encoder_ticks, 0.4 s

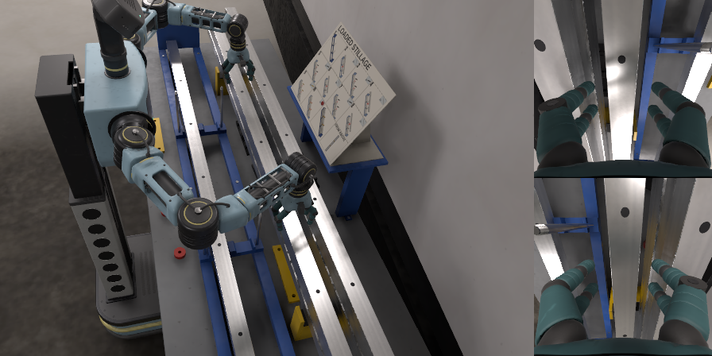R joints 79 69 -79 98 85 -88 28, 487 -360 248, 5 0 -100, 100 1 5, 74, tips 19 -45 131, 19 46 131, -19 46 131, -19 -45 131. L joints 82 71 -84 99 86 -87 29, 480 369 247, 5 0 -100, -100 -1 -5, 74, tips 19 45 131, 19 -45 131, -19 -45 131, -19 45 131. Torso joints 738. Base. Camera 136 -1065 1265, 23 64 -74, 96 -25 8
2942,2832,1147,3164,3011,1047,2367,74,19,-45,131,19,46,131,-19,46,131,-19,-45,131,2984,2856,1092,3175,3025,1063,2375,74,19,45,131,19,-45,131,-19,-45,131,-19,45,131,738,0,0,2048

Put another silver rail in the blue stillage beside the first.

2889,2811,1126,3165,2976,1110,2394,74,19,-45,131,19,46,131,-19,46,131,-19,-45,131,2928,2861,1073,3148,3000,1136,2348,74,19,45,131,19,-45,131,-19,-45,131,-19,46,131,738,0,0,2048
